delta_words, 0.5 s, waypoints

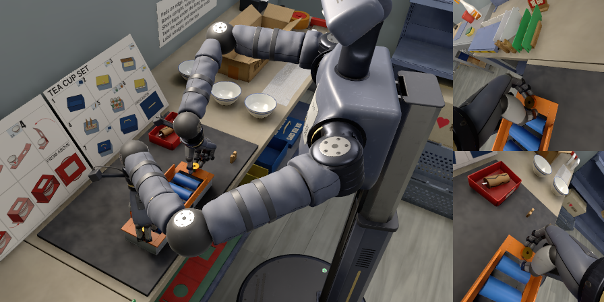R -66 972 983, -9 98 -19, 43 21 88, 32, tips 15 23 124, 23 70 126, 6 70 126, -10 41 66, -22 39 60. L -195 973 742, -7 98 20, -33 -21 92, 32, tips 15 -23 124, 24 -70 125, 6 -70 125, -10 -40 66, -21 -39 60. Base. Camera 1055, 2 68 74, 100 -3 0

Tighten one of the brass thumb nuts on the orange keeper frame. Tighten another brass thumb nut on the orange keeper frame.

R right 0 cw 2 close 24t501509499i500492499m501494499r500500500l501501499 L right 0 cw 2 close 10t500498500i500507500m500505500r500500499l500500500 B500500500
